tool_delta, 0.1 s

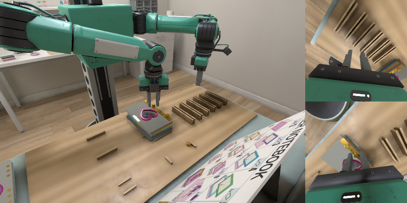R 2 375 560, 0 100 0, 99 0 11, 22. L 208 329 666, 0 100 -1, -38 -1 -93, 24. Base. Camera 449, 0 55 84, 100 0 0

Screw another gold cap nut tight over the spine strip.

R500499500500500500478 L500500500 B500500500
